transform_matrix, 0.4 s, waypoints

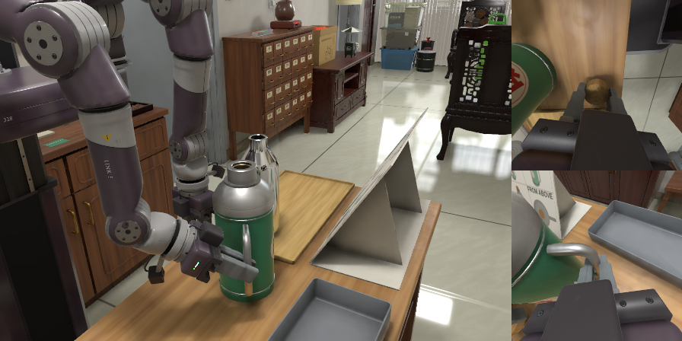R 518 39 110, 60 55 -58, 66 -75 -3, 13. L 325 146 53, 1 0 -100, -97 23 -1, 39. Base. Camera 838 -469 565, -46 79 -40, 87 49 -3
right matrix: 0.448 0.660 0.603 0.518 0.365 -0.751 0.551 0.039 0.816 -0.027 -0.577 0.110; gripper: 0.013
left matrix: -0.235 -0.972 0.010 0.325 -0.972 0.235 -0.005 0.146 0.002 -0.011 -1.000 0.053; gripper: 0.039
base: 0.000 0.000 0.000

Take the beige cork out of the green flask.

right matrix: 0.440 0.658 0.612 0.519 0.375 -0.753 0.540 0.039 0.816 -0.008 -0.578 0.110; gripper: 0.000
left matrix: -0.235 -0.972 0.010 0.324 -0.972 0.235 -0.005 0.149 0.002 -0.011 -1.000 0.042; gripper: 0.030
base: 0.000 0.000 0.001
